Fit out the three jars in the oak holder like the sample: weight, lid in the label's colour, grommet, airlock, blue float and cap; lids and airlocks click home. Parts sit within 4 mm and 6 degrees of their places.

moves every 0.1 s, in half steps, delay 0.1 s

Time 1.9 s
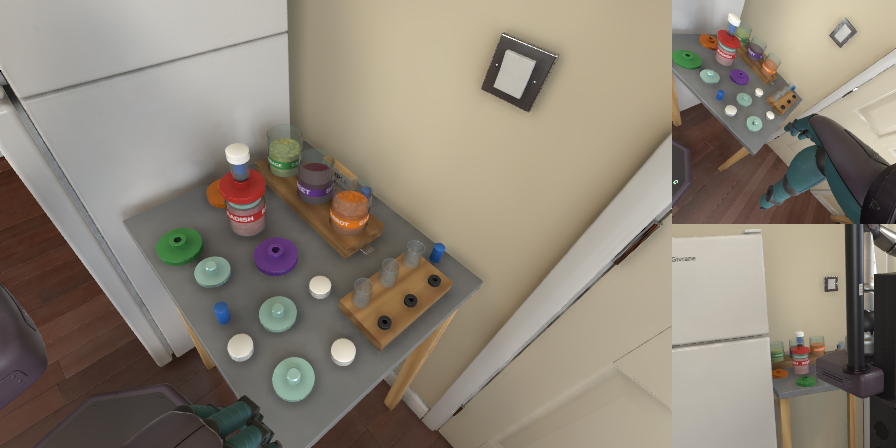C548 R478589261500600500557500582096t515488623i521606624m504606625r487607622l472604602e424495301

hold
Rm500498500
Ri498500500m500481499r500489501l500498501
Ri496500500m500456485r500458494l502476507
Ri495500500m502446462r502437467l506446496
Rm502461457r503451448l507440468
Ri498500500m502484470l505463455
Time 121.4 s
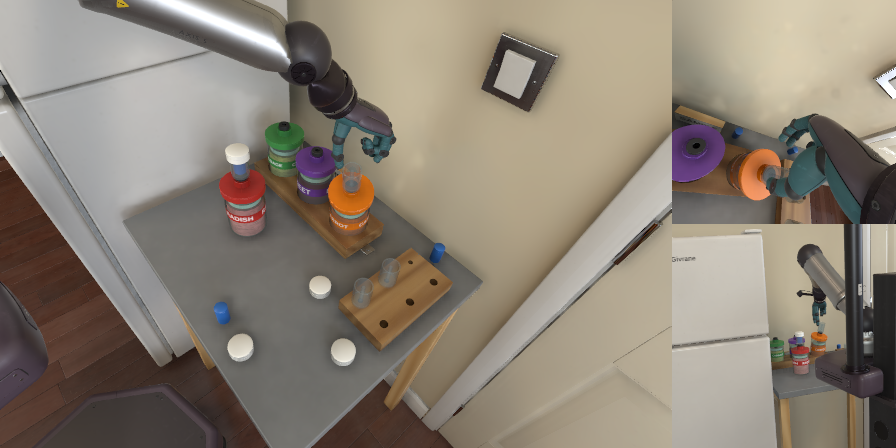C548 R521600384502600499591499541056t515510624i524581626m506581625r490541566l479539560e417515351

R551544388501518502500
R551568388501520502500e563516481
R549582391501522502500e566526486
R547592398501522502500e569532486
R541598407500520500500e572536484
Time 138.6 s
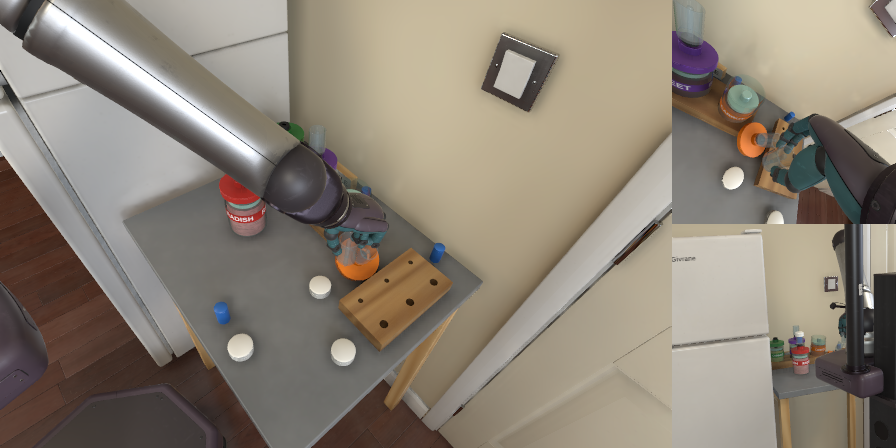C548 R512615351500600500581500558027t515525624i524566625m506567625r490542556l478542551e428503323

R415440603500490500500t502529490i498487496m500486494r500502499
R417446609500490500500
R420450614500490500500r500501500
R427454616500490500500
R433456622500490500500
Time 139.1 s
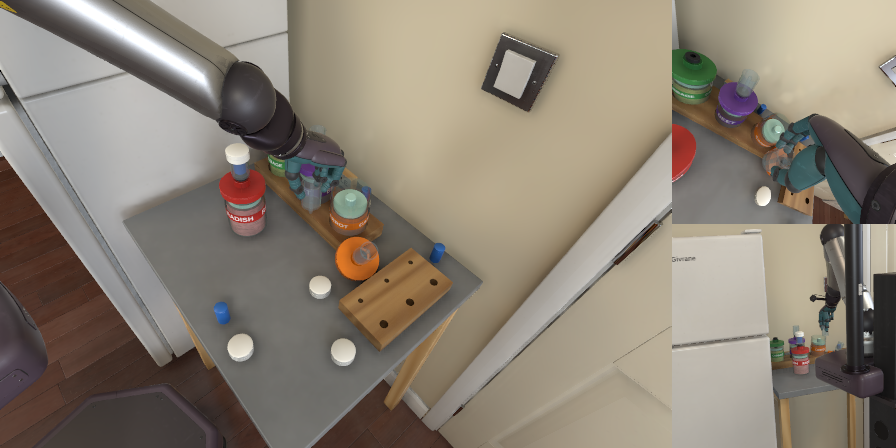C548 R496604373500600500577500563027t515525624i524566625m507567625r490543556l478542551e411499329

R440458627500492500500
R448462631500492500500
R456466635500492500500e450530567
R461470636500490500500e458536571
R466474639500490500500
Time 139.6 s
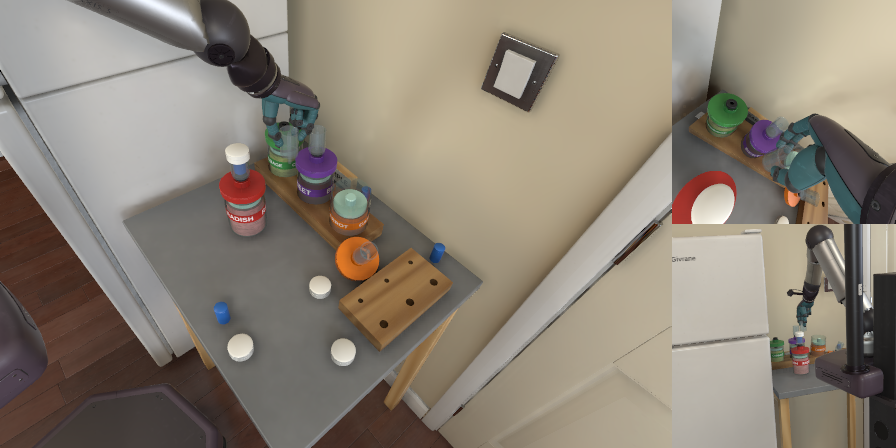C548 R486597399500600500573500568027t515525624i524566625m507567625r490543556l478542551e400502341

R472480640501492502500
R478490638501492502500
R482500630
R487514604502494499500
R490524574
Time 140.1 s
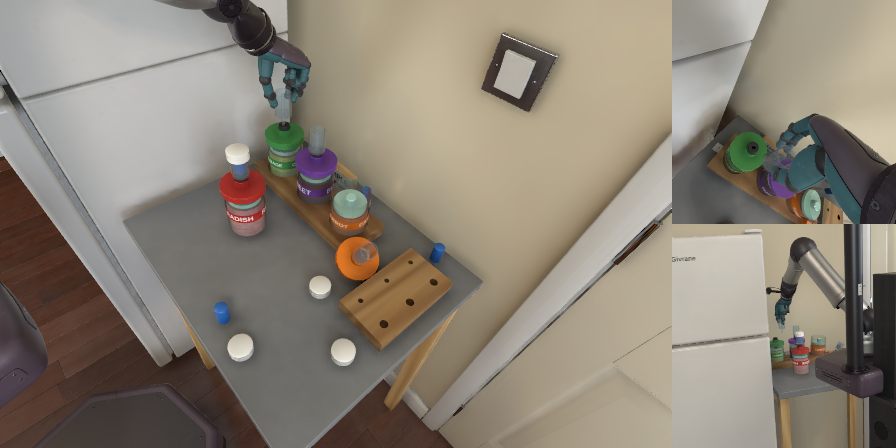C548 R482596425500600500570500571027t515525624i524566625m507567625r490543556l478542551e398513355

R495520541
R499512518
hold
hold
hold
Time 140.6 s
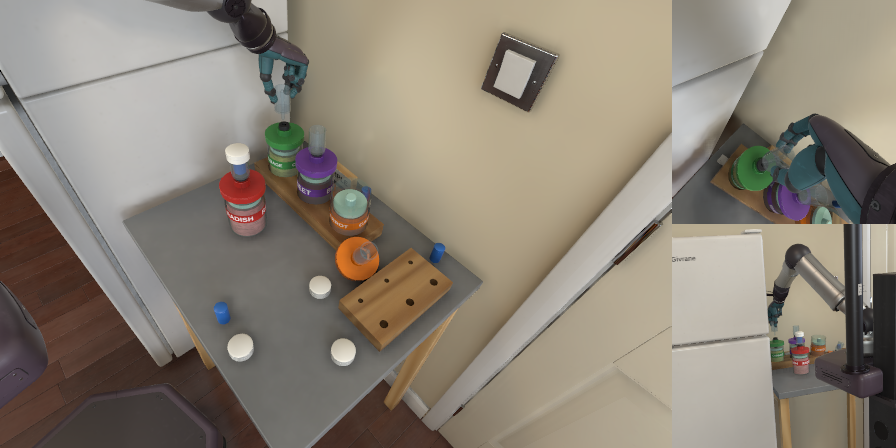C548 R481599431500600500569500572027t515525624i524566625m507567625r490543556l478542551e398516358

hold
hold
R502498496
hold
R504498495
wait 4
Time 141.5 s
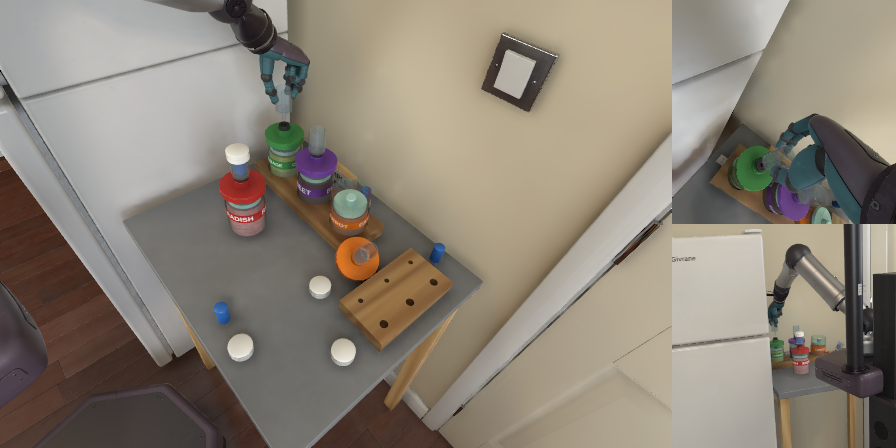C548 R482599430500600500569500572027t515525624i524566625m507567625r490543556l478542551e399516358

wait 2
R499500498
R499504498499500498500
R499508498
R500512497t503528490m499485494
R500512497
R499512496
R500512497
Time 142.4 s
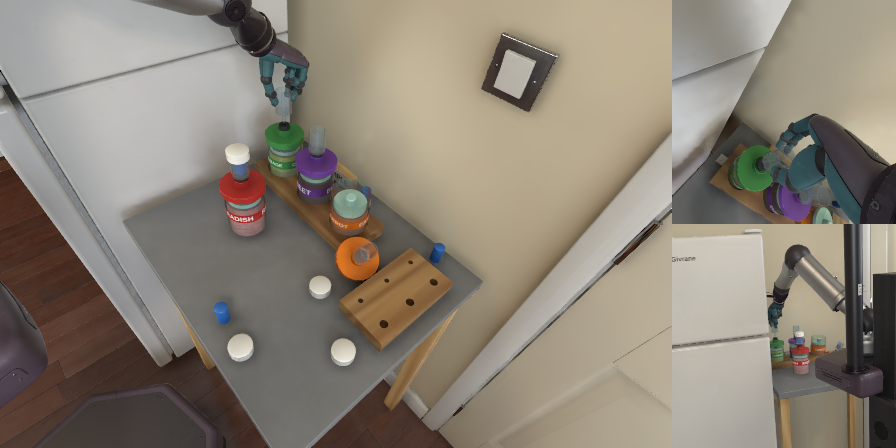C548 R481601431501600500569499572027t516525624i524566625m506567625r490543556l478542551e399517358

R500512497
R500510497
hold
hold
R500500497
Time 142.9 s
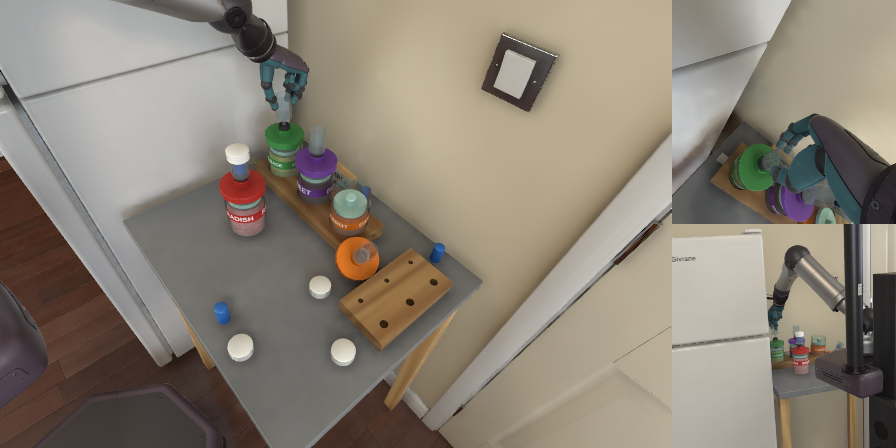C548 R481603430501600500569499572027t516525624i524566625m506567625r490543556l478542551e399517359

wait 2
R500506497t505540482i497480493m499479490
R500514497t506548475i497476490m499475487
R500522497t506549474i497474490m499474487
R500524497i496473489
R500524497m506481491
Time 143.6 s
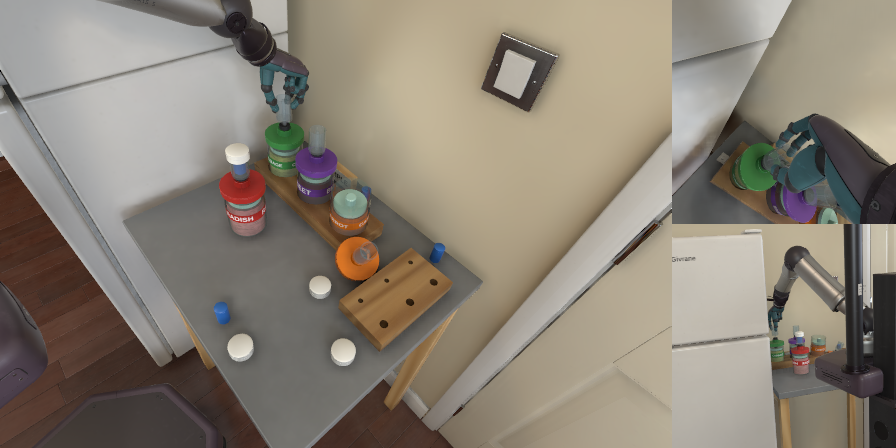C548 R481605431501600500569500572022t516527624i526566625m499562623r490543556l478542551e400518359

R500526497
R500526497t502546475i501468487m506480490
R499532498t499546475
R499540498
R497546500t501547474i495472489
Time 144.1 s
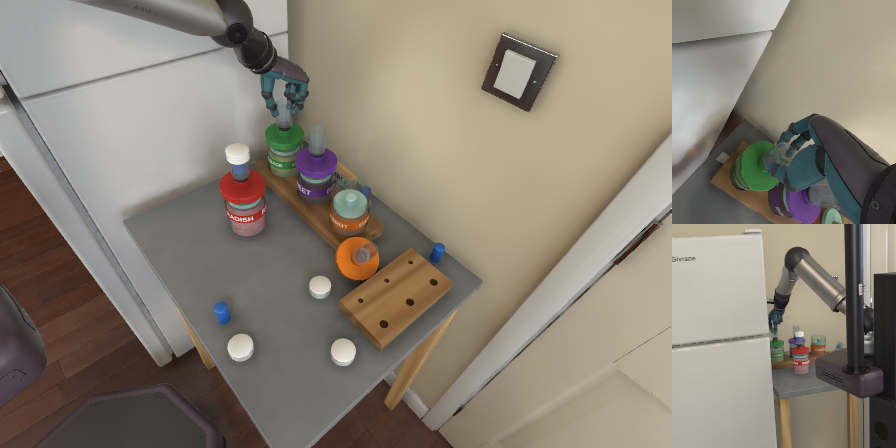C548 R482608430502600500569498572022t521527624i526567626m501561624r490543556l478542551e401519360

R497546500
hold
R497534500e498516511
R497524500e494512509
R497514500
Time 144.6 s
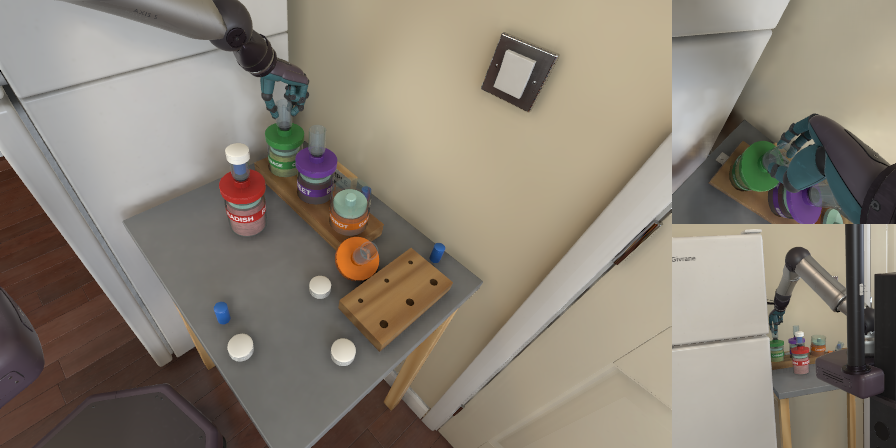C548 R482608430502600501569497572022t522527624i522567626m500561623r490543556l478542551e401519360

R497506500
R497504500
hold
hold
hold
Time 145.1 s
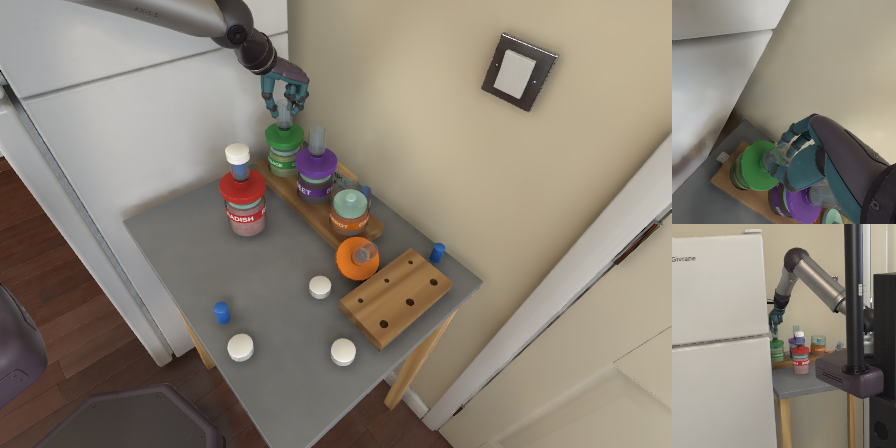C548 R482608430502600500569499572022t521527624i522568626m500561623r490543556l478542551e400519360

Rt500538483i499478492m505484492
R499504498t499514496i500492498m502495498
Rt499499500i499501500m499501500
R497502500t498497500i499503500m497503500
Rt499496500i499505500m498505501
R499494498t497485500i500516500m499519501r500498503l501498502
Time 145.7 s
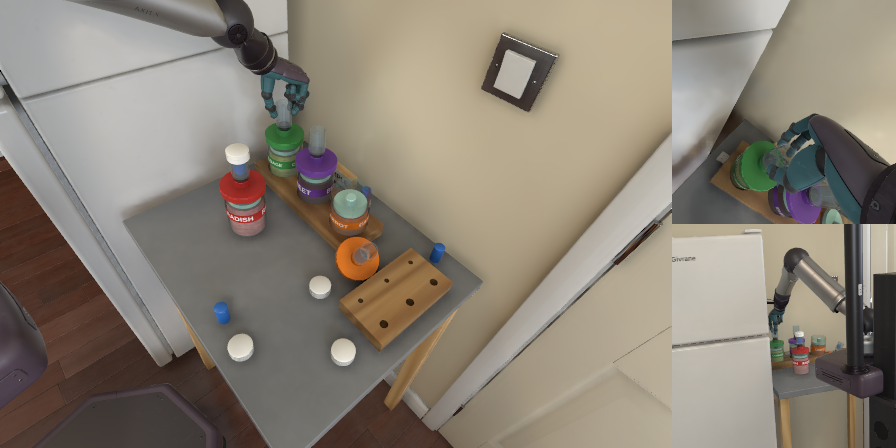C548 R482608431501600500569499572029t521523624i522570626m500564624r490543556l478542551e400519360

R498474497t495484500i501512500m502519501r500499503l500499503
R500452493t495491500i501507499m505512500r500498506l501498505
R509428478502502503500t497499500i501500499m505503500r500499504l500499503
R523414458505504504500t498502500m504500500l501498503
R544426425510506507500i501500500r500500502l501499503
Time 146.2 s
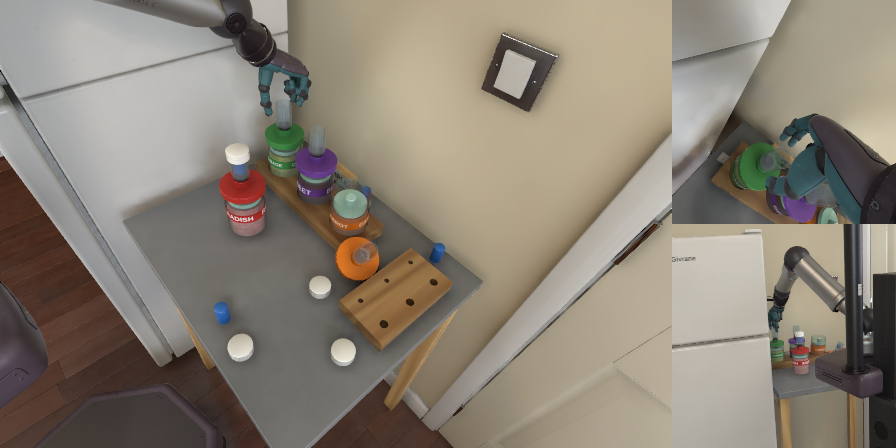C548 R482601430501600500569500572057t516510624i523582625m504582625r490541562l478540556e399515357

R561450398513508510500m502500500r500500502
R571478378517510513500r500500502l500500502e561452428
R575496370518510514500r500500502e568460427
R574508368521510515500e574468428
R574516368522512516500
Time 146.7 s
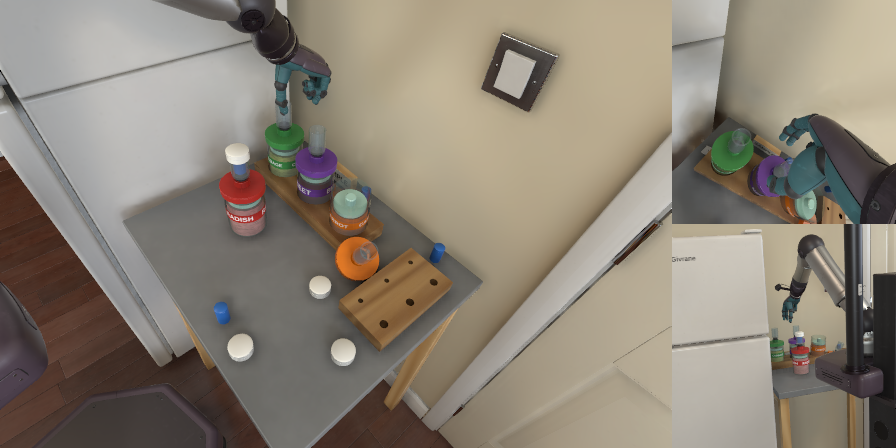C548 R494594410494599510574498568056t515511624i524582625m506582625r490541565l479539559e410506343

R574524368524512515500
R574530368524514515500
R574536371525514514500
R574540371525514514500
R570548373525512514500e589526452
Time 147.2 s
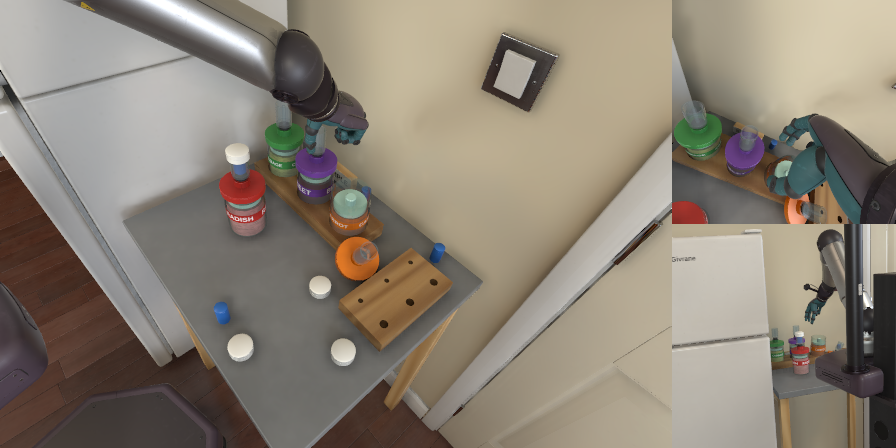C548 R509600383484595528580496560056t515511624i524582625m506582625r490541565l479539559e426505330

R572552375525512514500e591536458
R567560378524512512500
R565568382523512511500
R557580393522510509500
R550588406519510509500
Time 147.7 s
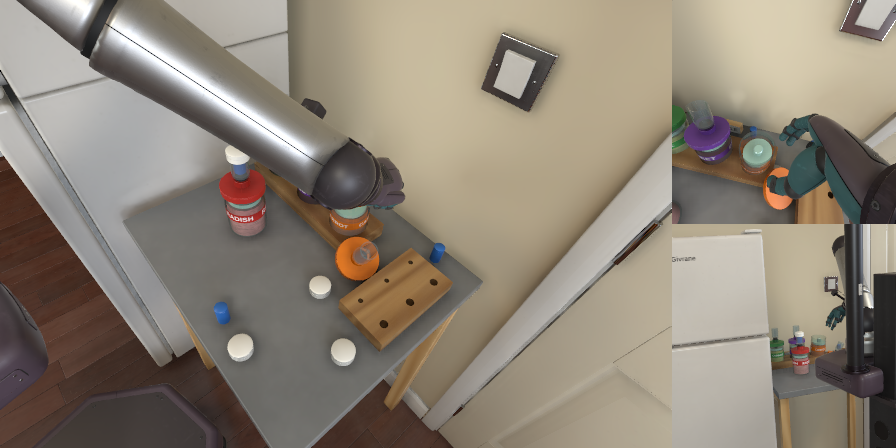C548 R522610363479588542584494553056t515511624i524582625m506582625r490541565l479539559e444513322

R536584434515508506500
R521572457511506504500
R509548478
hold
hold
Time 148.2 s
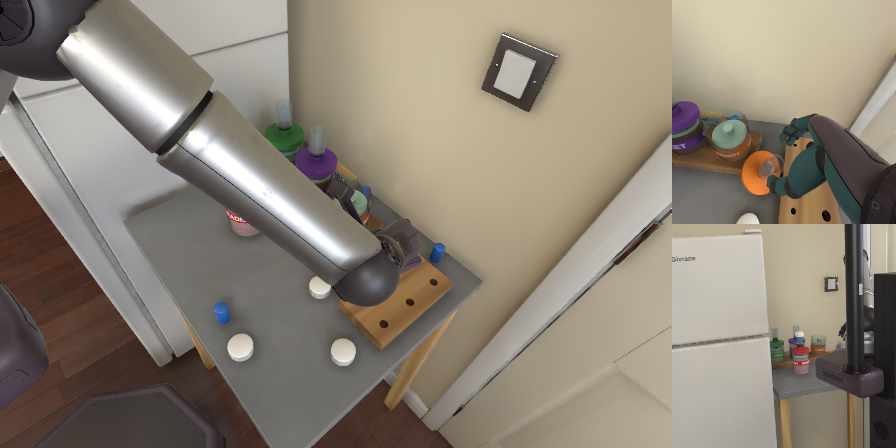C548 R528624352478583550587493549056t515511624i524582625m506582625r490541565l479539559e456523317

hold
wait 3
R496498501
R494498502
hold
hold
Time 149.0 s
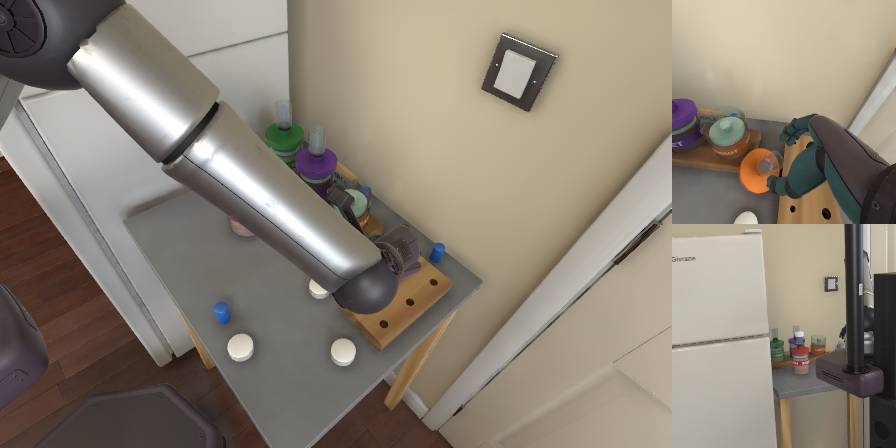C548 R528625352478583550587493549056t515511624i524582625m506582625r490541565l479539559e455522317

hold
hold
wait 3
R495512506
R492528513
R491544522e515526514
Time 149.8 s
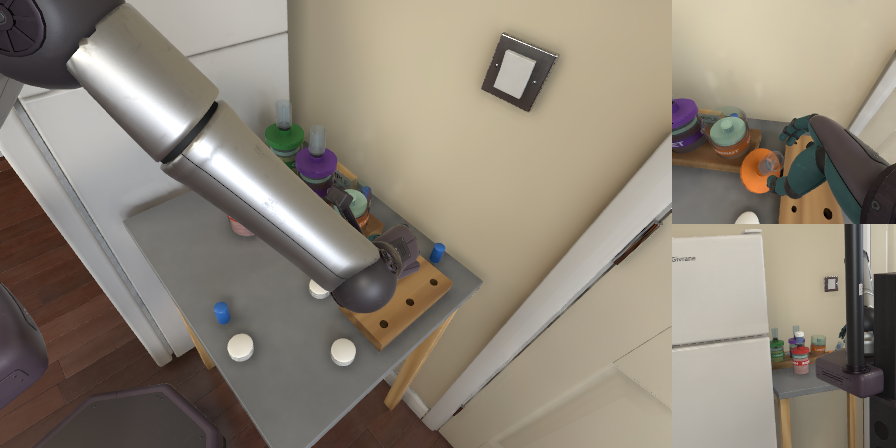C548 R527627353478583551587493549056t515511624i524582625m506582625r490541565l479539559e456523317

R489554526e517532517
R487556527502500499500e519534516
R486558525e519534516
R488554524
R490548520
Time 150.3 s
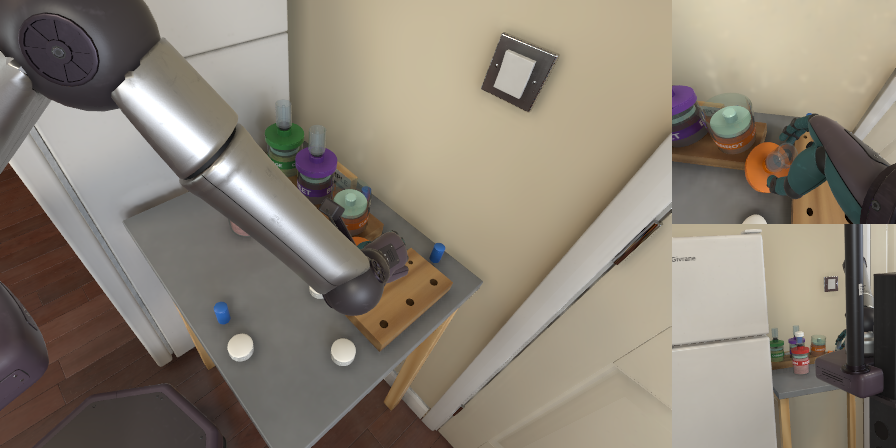C548 R525638358478583551587493549056t515511624i524582625m506582625r490541565l479539559e460529320

R494532515
hold
R497504502
hold
hold
R497502500t500505500i500495500m500495500
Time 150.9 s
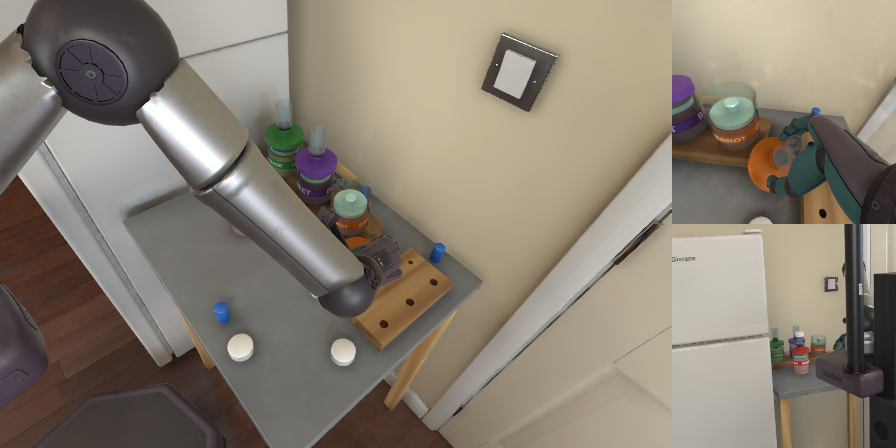C548 R525642360478583551587493549056t515511624i524582625m506582625r490541565l479539559e461532321

R497506502
R495508504t500505500i500495500
R495508504t500504500i500495500m500496500
R497506502t500504500m500496500
Rt500504500i500495500m500496500
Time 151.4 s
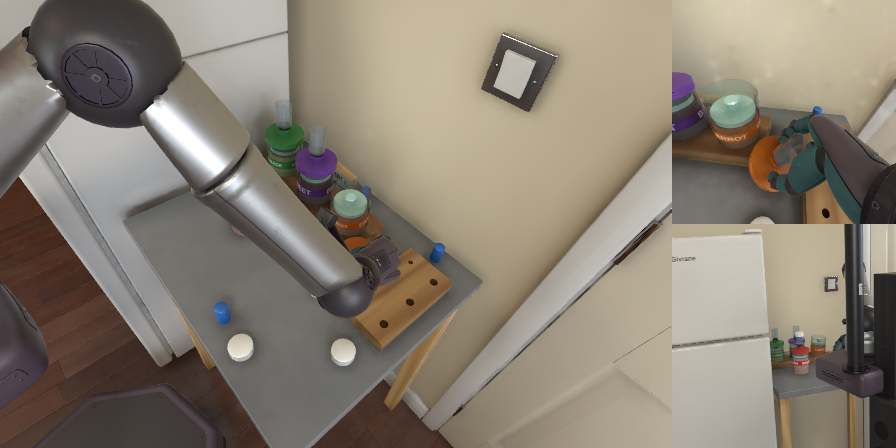C548 R524643361478583551587493549042t515518624i524574625m506575625r490541565l479539559e461533321

Rt500504500i500496500m500496500
Rt500504500i500496500m500496500
Rt500504500i500496500m500496500
Rt500504500i500496500m500496500
Rt499504500i500496500m500496500
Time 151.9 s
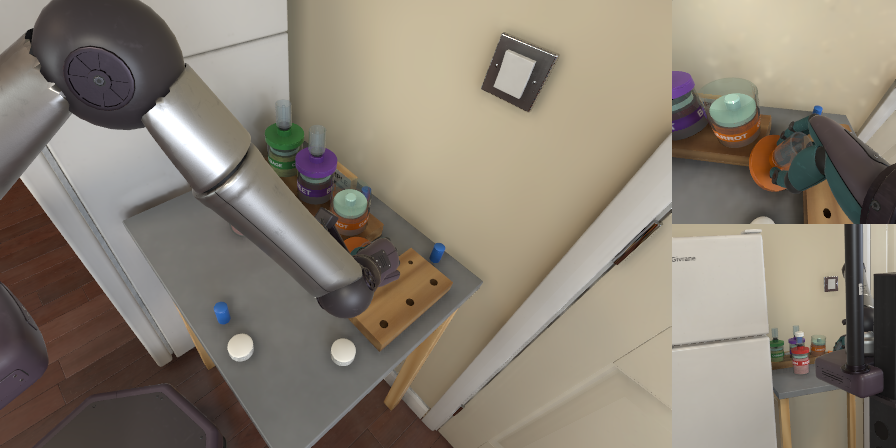C548 R524644361478583551587493549030t516524624i524568625m506569625r490541565l479539559e461533321

Rt499504500i500496500m500496500
Rt500499500i500496500m500496500
Rt501507498i499497499m500498499
Rt502521494i499492497m500493497r500500498l500501498
Rt503533488i498487495m499488494r500500497l501500497
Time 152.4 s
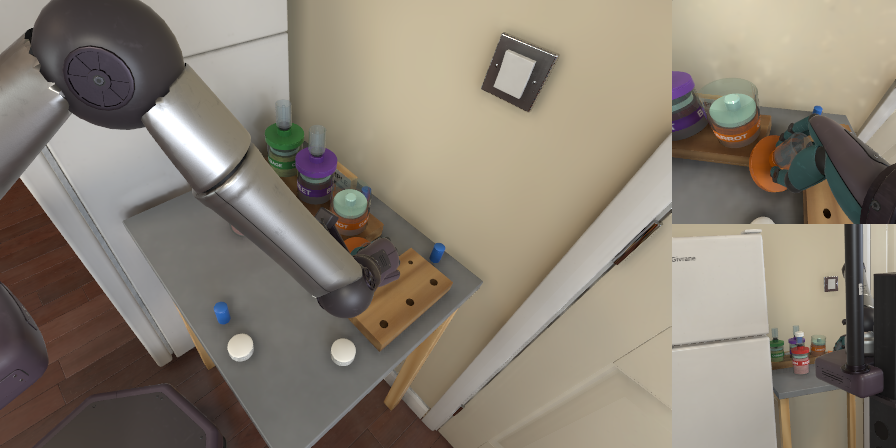C548 R524644361478583551587493549024t515526624i524565625m506566625r490541565l479539559e461533321

Rt503533487i498485495m499485494l501501497
Rt503532487i498484494m499484493r500500497l501501497
R497496500i498483494r500500497
R497478500l500500498
R497452500i497484495m500483493r500500497l500500498
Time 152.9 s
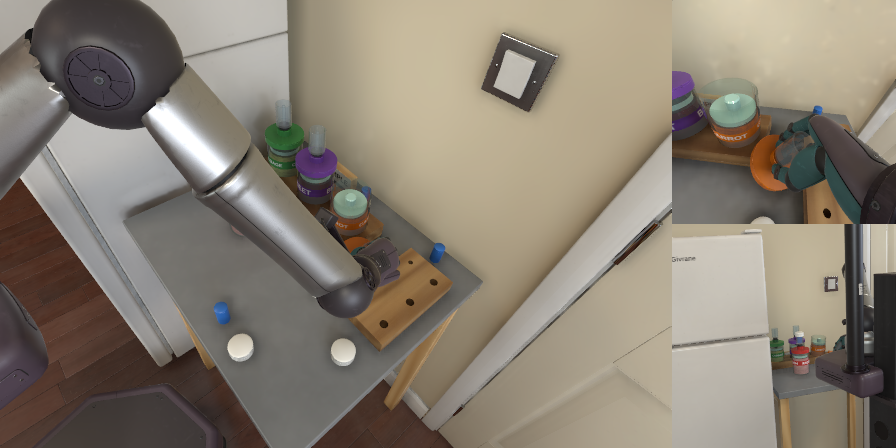C548 R524643361478583551587493549022t515528624i525564625m506566625r490541560l479540554e461533321

R497418500
R497390500t504532487r500501497l500501498
R496368505496500498500
R495362514489498496500
R490378537477496489500t505532487m498483493r499501499l500501499
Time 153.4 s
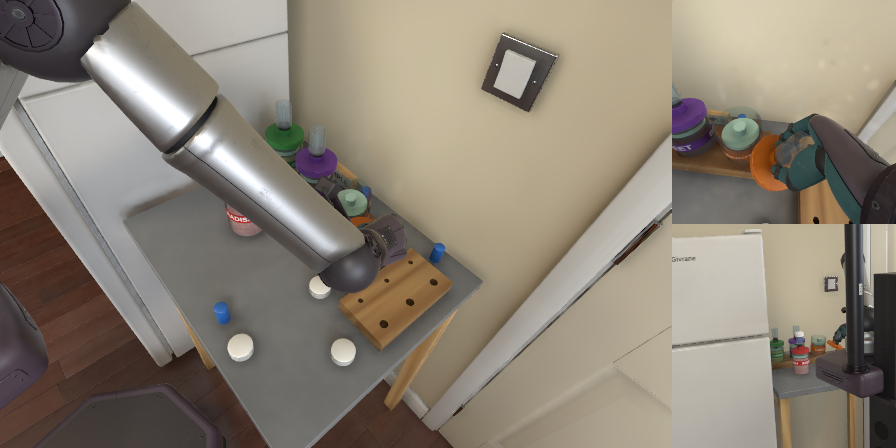C548 R524623361479584550587493549022t515528624i524564625m507566625r490542557l479541552e452520321

R485402561468494487500
R482430583461492481500e413460567
R479450593457492479500
R478470598459492478500
R478484598459494478500
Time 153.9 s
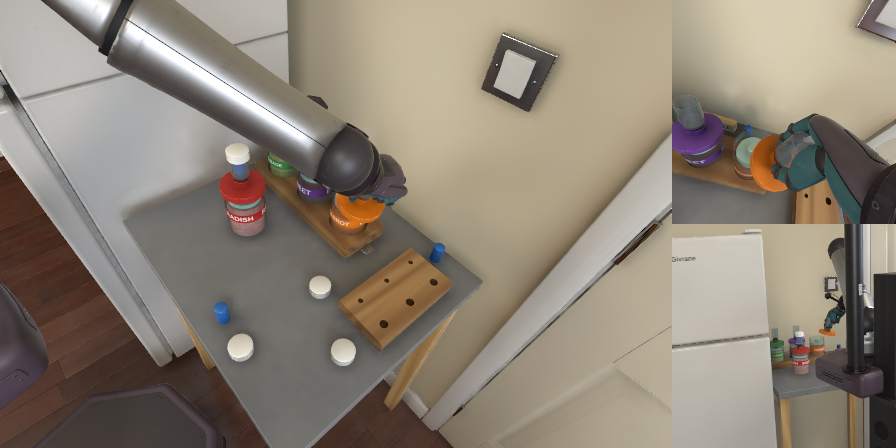C548 R521610375487596526584496555022t515528624i524564625m506566625r490542556l478542551e435511332

R481504586467494482500
R484516566474496485500
R491516542
hold
hold
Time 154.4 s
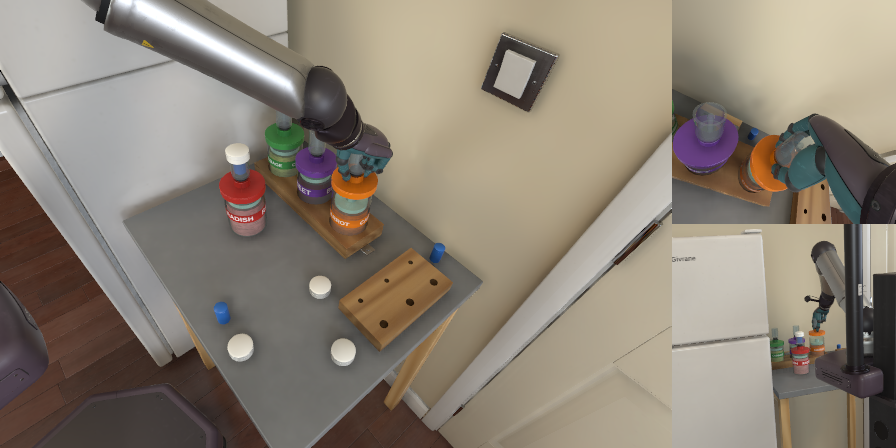C548 R519612387496599510582498557022t515528624i524564625m506566625r490542556l478542551e428514343

hold
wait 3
R499500496
R501500494
hold
hold
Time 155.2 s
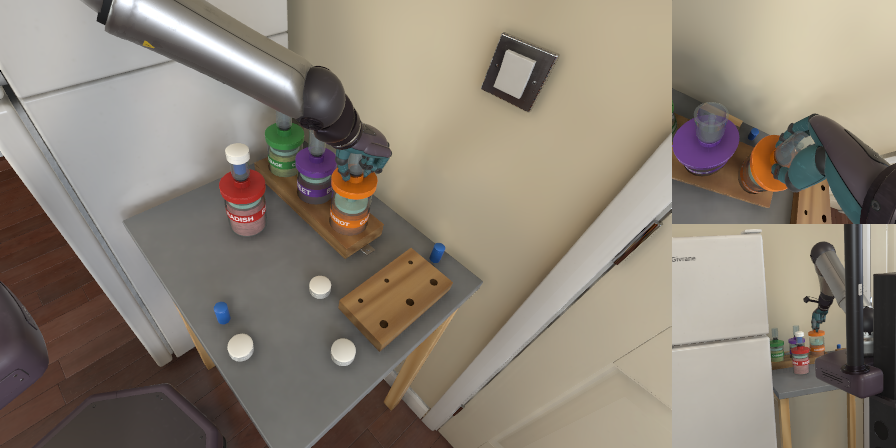C548 R519612387496599510582498557022t515528624i524564625m506566625r490542556l478542551e428515343

hold
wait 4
R496508498502500499500
R496516498504500499500
R496522498
R498524497
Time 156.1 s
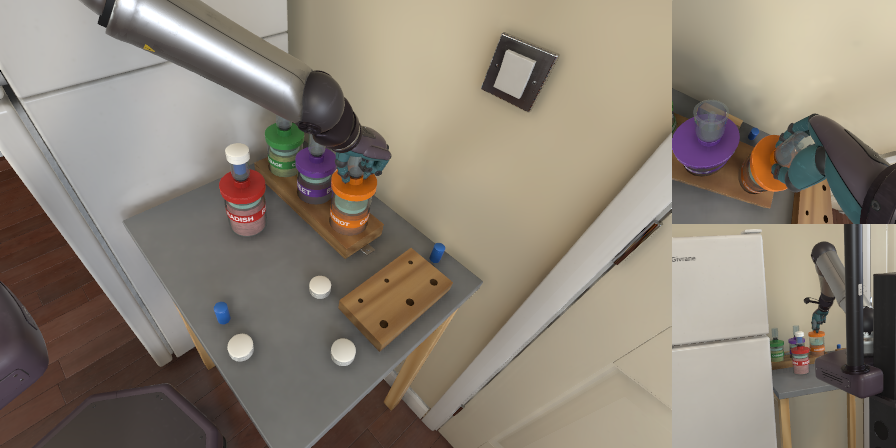C548 R519614387496599511582497557022t515528624i524564625m506566625r490542556l478542551e430515343

R498524497
R498526497
R499528498
R499532498
R500534497
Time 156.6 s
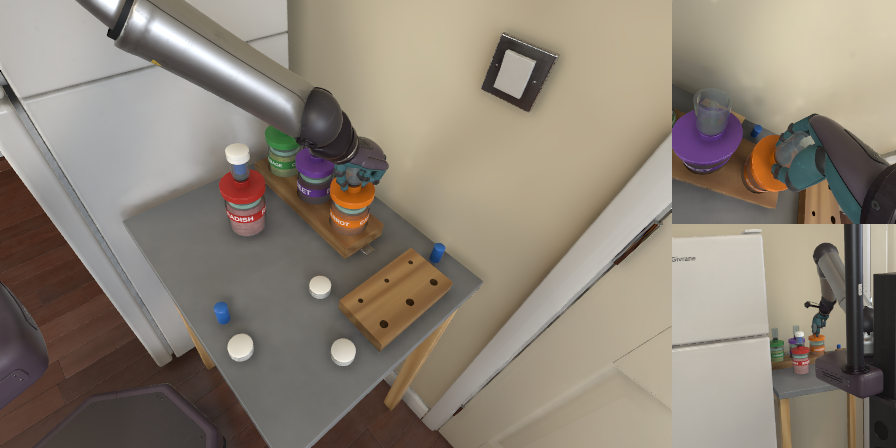C548 R519619387497599512582496557022t516528624i524564625m506565625r490542556l478542551e432516342

R499542498t503532487i497484494r500501499
R499542498
hold
R499530498
R499520498
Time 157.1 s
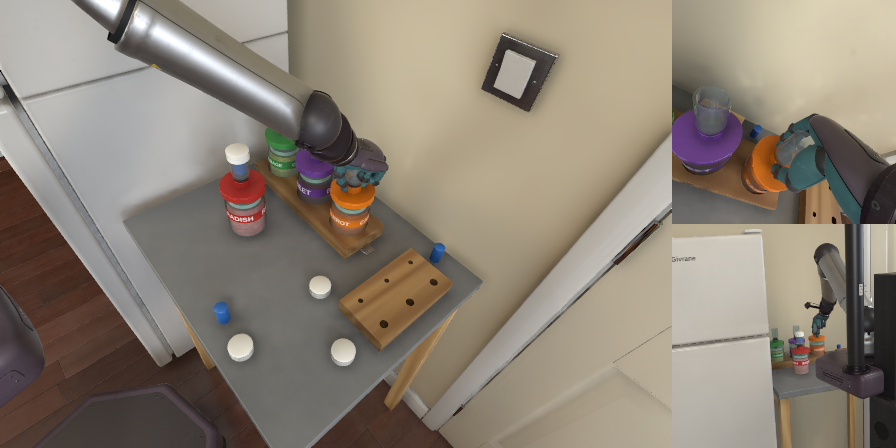C548 R519619387497599512582496557022t516528623i523564625m506565624r490543556l478542551e433517342

R499508498
R498500497e494498502
R498498497e495498504
R498498497
hold
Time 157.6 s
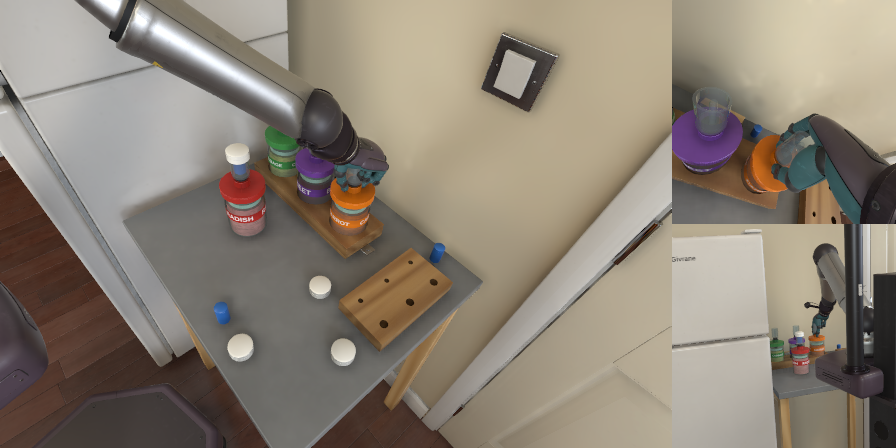C548 R519619387496599511582497557022t516528624i523564625m506565625r490543556l478542551e432516343

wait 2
Rt501517495i499492498m500492497
R498498497t500499500i500499500m500499500
R499496498t500498500i500502500m500502500
R499496498t500496500i500504500m500504500
R499494498t500490500i500510500m500510500r500499502l500499501
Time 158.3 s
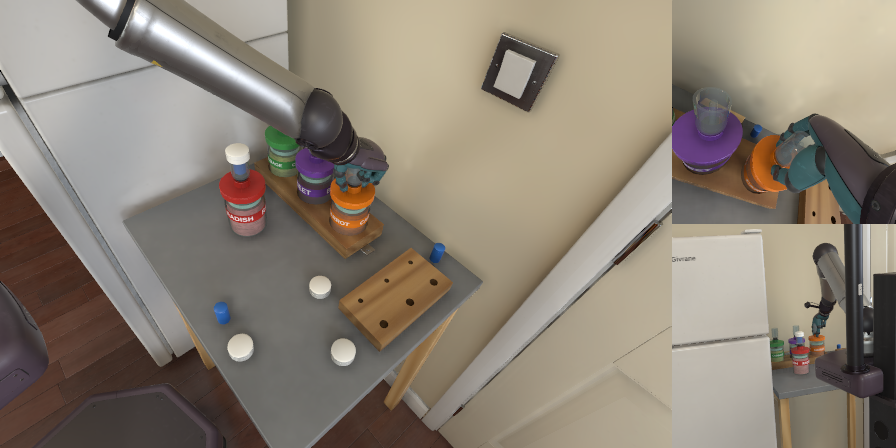C548 R519619387496599511582496557027t516526624i523567625m506568625r490543556l478542551e432516342

Rt500489500i500513500m500512500r500497503l501497503
R499494498t500493500i500507500m501507500r500498506l500499504
R499494498m501502500r500499504l500499503
Rl500501504
R499494498t500500501m500499500r500500502l501499504
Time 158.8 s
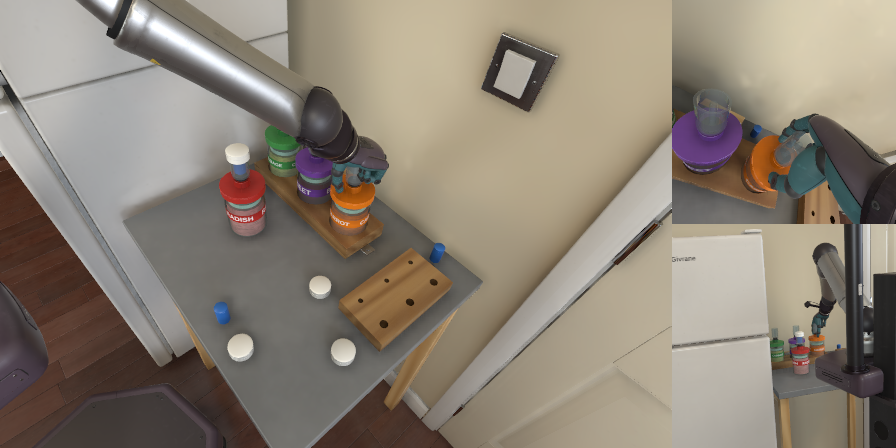C548 R519618387496599511582496557048t515516624i523578625m506579625r490540561l478540555e431516342

Rr500500502l501499504
R499492498r500500502
R499474498r500500502
R499448498r500500502
R499412498r500500502
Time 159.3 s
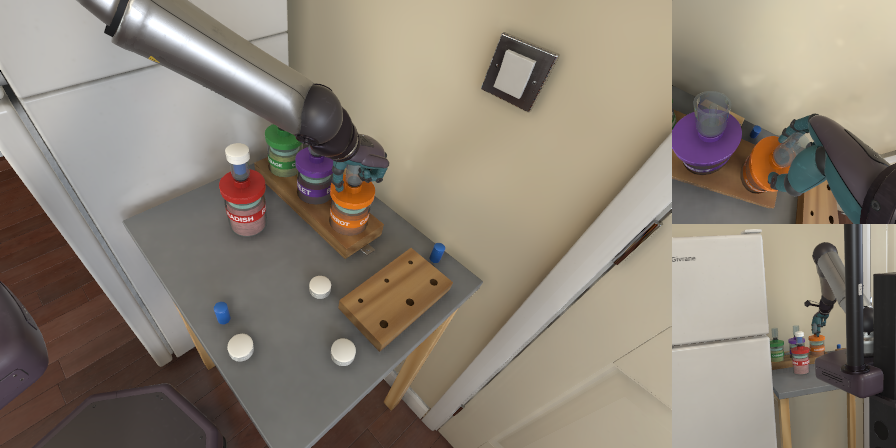C548 R519616387496599511582496557047t515516625i523578625m506578625r490540564l479539560e430514342

R502386496
R523386488500506500500
R549406479497512500500
R583458468494522499500e521534529
R604508463494528499500e550562540
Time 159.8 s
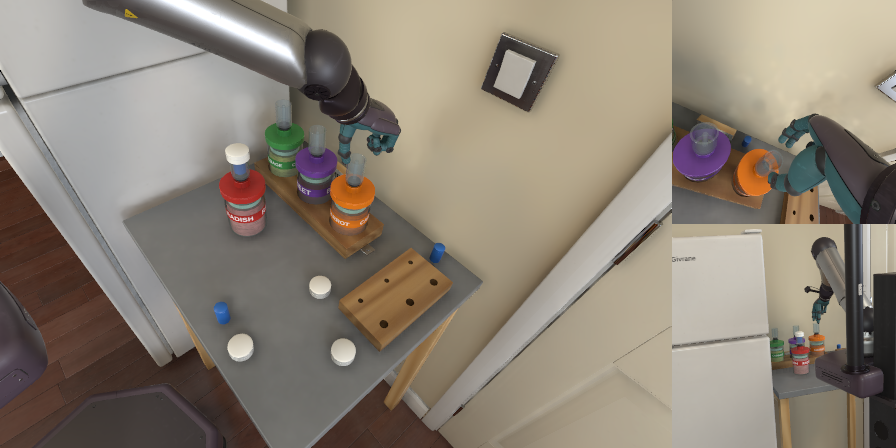C548 R523597385497599511584496554047t515516625i523578625m506578625r490540566l479539560e426512342

R616552459493534498500
R618574458493538498500
R615588457492542499500
R609598459492542499500
R601606462492542499500
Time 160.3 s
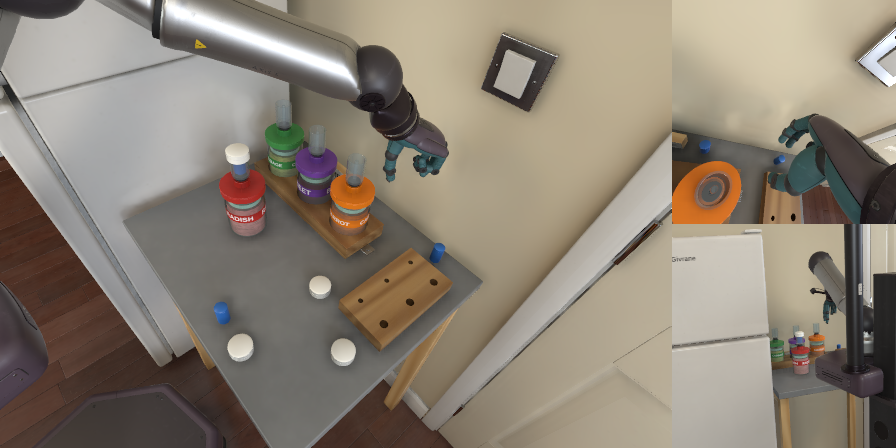C548 R546607378499600506594498533047t515516625i523578625m506578625r490540566l479539560e439531351

R594612465492542499500
R585618470493538500500
R571620475494534499500
R549608481496526501500
R529588489497520500500e529600499
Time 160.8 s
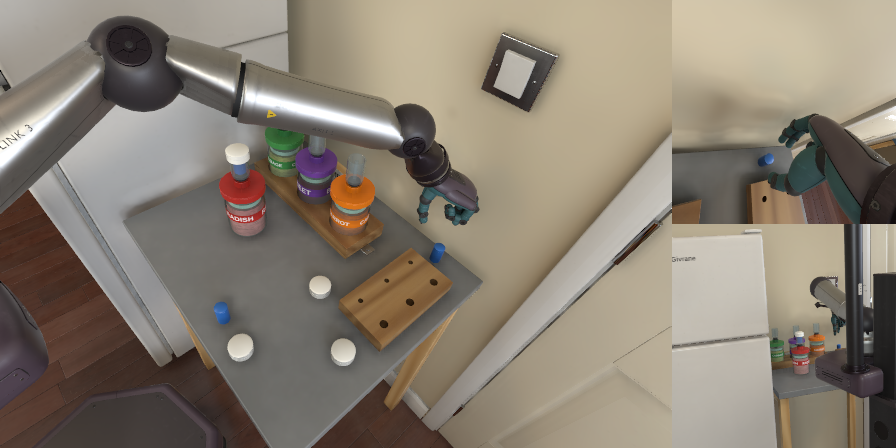C548 R563630371500600501600500507047t515516625i523578625m506578625r490540566l479539560e452557353

R512556493e513564500
Re506534501
hold
hold
hold
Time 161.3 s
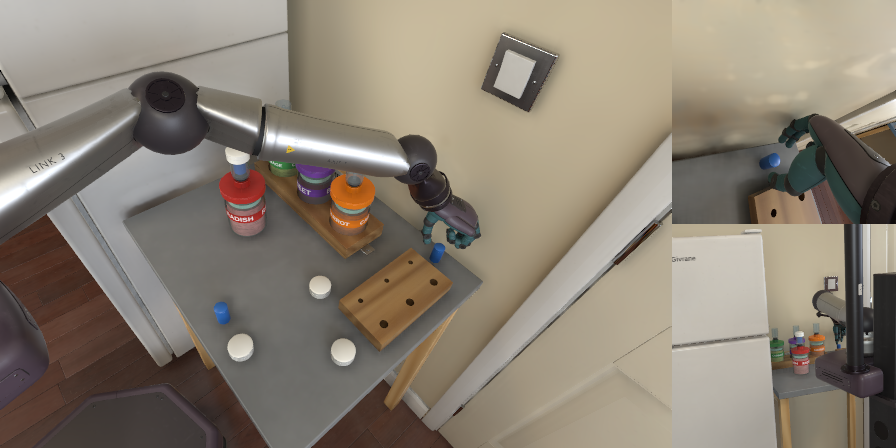C548 R566639370500600500600500501047t515516625i523578625m506578625r490540566l479539560e454565353

hold
hold
hold
R497496500
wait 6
R499510498t500505500i500495500m500495500
R499520498
R499530498t500505500i500495500m500495500
